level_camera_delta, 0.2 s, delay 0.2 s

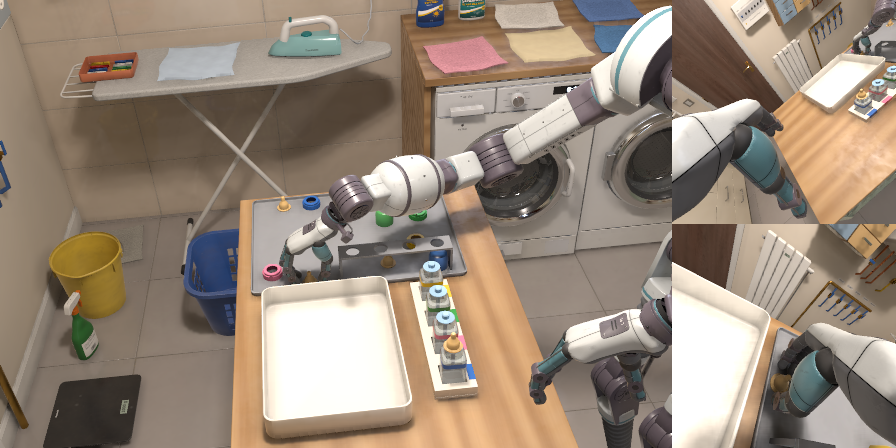R -145 1241 1438, 1 100 0, -99 1 11, 42, tips 22 27 153, 34 89 154, 9 89 154. L 324 916 771, 0 100 -1, 99 0 -13, 119, tips 21 14 152, 30 -130 154, 6 -130 154. Base. Camera 1268, -4 60 80, 100 6 0

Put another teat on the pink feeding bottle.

R500500500500500500484t500509500i500490500m500490500 L500500500 B500500500
